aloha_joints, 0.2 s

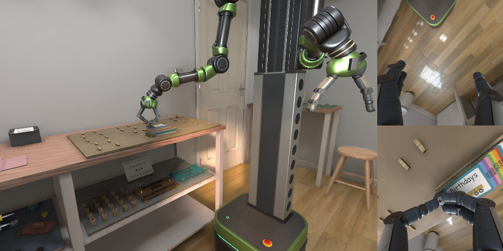R joints 18 3 77 -19 -38 -152, 526 -395 78, 7 -5 -100, -82 57 -9, 4, tips 0 -10 130, 12 11 131, -12 11 131. L joints 22 -12 116 -42 -110 -89, 321 391 213, 0 0 -100, -58 82 0, 126, tips 0 75 145, 12 -74 147, -12 -74 147. Torso joints 839. Base. Camera 1018 530 295, -63 -75 -22, -76 65 -3
[0.382, -0.203, 2.031, -0.728, -1.916, -1.560, 1.00, 0.000, 0.075, 0.145, 0.012, -0.074, 0.147, -0.012, -0.074, 0.147, 0.317, 0.056, 1.349, -0.340, -0.665, -2.661, 0.03, 0.000, -0.010, 0.130, 0.012, 0.011, 0.131, -0.012, 0.011, 0.131, 0.839, 0.000, 0.000, 0.000]

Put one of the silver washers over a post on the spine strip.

[0.382, -0.203, 2.032, -0.728, -1.916, -1.560, 1.00, 0.000, 0.075, 0.145, 0.012, -0.074, 0.147, -0.012, -0.074, 0.147, 0.315, 0.059, 1.338, -0.345, -0.659, -2.654, 0.00, 0.000, -0.007, 0.128, 0.012, 0.008, 0.130, -0.012, 0.008, 0.130, 0.839, 0.000, 0.000, 0.000]
